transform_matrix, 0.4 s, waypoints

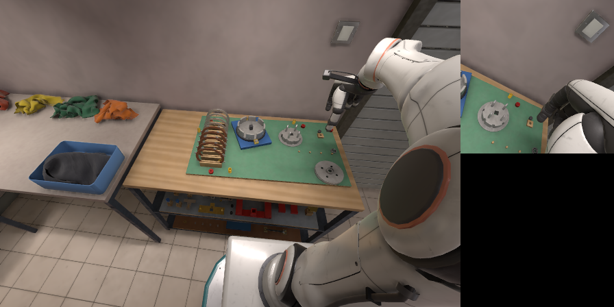R 584 -157 1093, -1 0 -100, 98 -21 -1, 66, tips 22 6 177, 22 125 178, 9 62 105, -14 57 94, -30 55 84. Base. Head 5 52. Camera 16 163 1542, 62 6 -78, 9 -100 0
matrix: 0.215 0.977 -0.014 0.584 0.977 -0.215 0.003 -0.157 0.000 -0.014 -1.000 1.093; gripper: 0.066; thumb: 0.022 0.006 0.177; index: 0.022 0.125 0.178; middle: 0.009 0.062 0.105; ring: -0.014 0.057 0.094; little: -0.030 0.055 0.084
base: 0.000 0.000 0.000
head: 0.093 0.900

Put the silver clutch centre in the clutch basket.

matrix: 0.540 0.842 -0.003 0.741 0.842 -0.540 0.002 -0.121 0.000 -0.004 -1.000 1.114; gripper: 0.068; thumb: 0.021 0.005 0.177; index: 0.021 0.128 0.178; middle: 0.009 0.062 0.106; ring: -0.014 0.058 0.094; little: -0.030 0.055 0.085
